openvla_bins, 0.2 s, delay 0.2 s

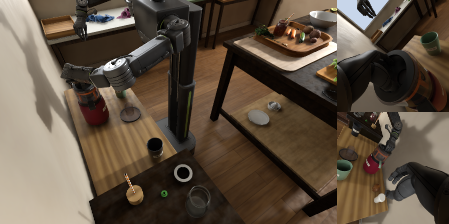R -527 -470 1145, -1 78 63, -7 63 -78, 25, tips 12 21 104, 20 58 106, 5 58 105, -9 34 55, -19 34 49. L -459 -141 994, -5 60 80, 35 76 -55, 33, tips 10 -8 105, 18 -71 105, 4 -38 98, -8 -34 55, -18 -33 50. Base. Camera 887, 0 -68 -73

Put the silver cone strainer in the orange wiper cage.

128 128 128 128 128 128 79 128 128 128 128 128 128 128 128 128 128 128 128 128 128 128 128 130 130 117 131 125 157 128 128 128 128 128 128 128 128 128 128 128 128 128 128 128 128 128 128
